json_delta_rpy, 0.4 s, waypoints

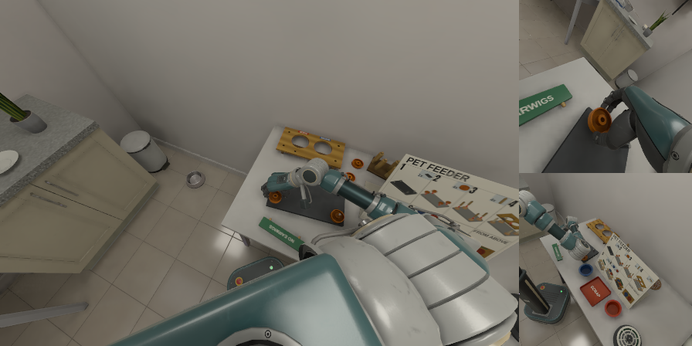R 354 -183 67, 1 0 -100, 49 87 1, 46, tips 16 14 124, 24 75 125, 6 75 125, -10 43 56, -22 42 51. Base. Camera 114 -28 725, 47 -17 -86, -35 -94 0

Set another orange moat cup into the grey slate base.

{"arm": {"position": {"x": 0.0, "y": -0.5, "z": -23.6}, "grip": 0.33, "thumb": {"thumb_x": 1.0, "thumb_y": 20.2, "thumb_z": -3.1}, "index": {"index_x": -1.3, "index_y": -9.2, "index_z": -1.0}, "middle": {"middle_x": -0.1, "middle_y": -9.2, "middle_z": -2.3}, "ring": {"ring_x": -0.4, "ring_y": -0.5, "ring_z": -0.4}, "little": {"little_x": 0.7, "little_y": -0.8, "little_z": 0.5}}, "base": {"forward": -0.1, "left": -0.1, "turn_left": 0.0}}
